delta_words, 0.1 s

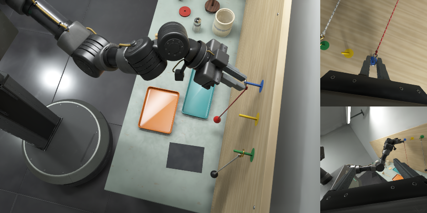R -434 492 71, 64 7 77, 72 29 -63, 110. L 187 689 306, 83 48 -29, 27 11 96, 19. Camera 2000, -2 94 33, 100 3 0

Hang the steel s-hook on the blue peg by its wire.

R right 0 tipaway 0 L right 7 near 2 tipaway 0 close 19
